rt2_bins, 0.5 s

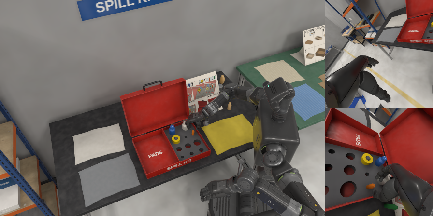R 428 -177 103, -1 -4 -100, 100 -3 -1, 32, tips 15 23 124, 23 70 126, 7 70 125, -10 40 66, -22 39 59. L 268 396 337, 0 0 -100, -100 0 0, 96, tips 15 12 123, 21 -106 124, 4 -106 125, -13 -107 122, -28 -104 102. Base. Camera 341 983 1484, 17 -68 -71, -98 -19 -5

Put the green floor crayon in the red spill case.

0 128 128 136 128 128 128 170 128 128 128 128 128 128 128 128 128 128 128 128 128 128 128 128 128 128 128 128 128 0 128 128 128 128 128 128 128 128 128 128 128 128 128 128 128 128 128 128
